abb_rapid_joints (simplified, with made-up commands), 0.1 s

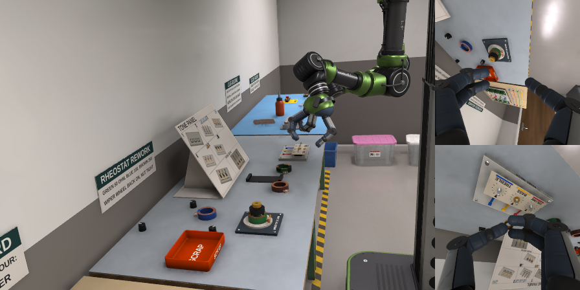R joints -41 -14 101 -51 -69 -64, 436 -43 108, 45 22 -87, -58 81 -9, 0, tips 0 -8 129, 12 9 131, -12 8 130. L joints 42 -3 115 -37 -106 -56, 346 557 229, 31 39 -87, -94 24 -23, 56, tips 0 37 134, 12 -36 136, -12 -36 136. Torso joints 836. Base. Camera 213 1723 572, 32 -91 -28, -95 -31 -9
T_ROB_R: MoveAbsJ [-40.9,-14.5,100.8,-51.5,-69.2,-63.6], v10, fine, tool0;
T_ROB_R: g_MoveTo 0.0;
T_ROB_R: Set_thumb [0.0,-8.4,128.9];
T_ROB_R: Set_index [11.5,9.2,131.4];
T_ROB_R: Set_middle [-11.5,7.6,130.2];
T_ROB_L: MoveAbsJ [41.6,-3.3,114.5,-37.3,-105.7,-55.5], v10, fine, tool0;
T_ROB_L: g_MoveTo 55.7;
T_ROB_L: Set_thumb [0.0,36.9,134.4];
T_ROB_L: Set_index [11.5,-35.8,135.6];
T_ROB_L: Set_middle [-11.5,-36.1,136.2];
Set_torso [835.9];
Set_base [0.0,0.0,0.0];

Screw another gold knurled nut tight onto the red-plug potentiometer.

T_ROB_R: MoveAbsJ [-41.5,-14.2,99.7,-52.9,-66.3,-67.6], v60, fine, tool0;
T_ROB_R: Set_thumb [0.0,-5.4,126.7];
T_ROB_R: Set_index [11.5,4.3,128.4];
T_ROB_R: Set_middle [-11.5,6.4,129.9];
T_ROB_L: g_MoveTo 55.1;
T_ROB_L: Set_thumb [0.0,36.3,134.3];
T_ROB_L: Set_index [11.5,-35.7,135.7];
T_ROB_L: Set_middle [-11.5,-36.0,136.2];
Set_base [-0.2,-0.1,0.0];
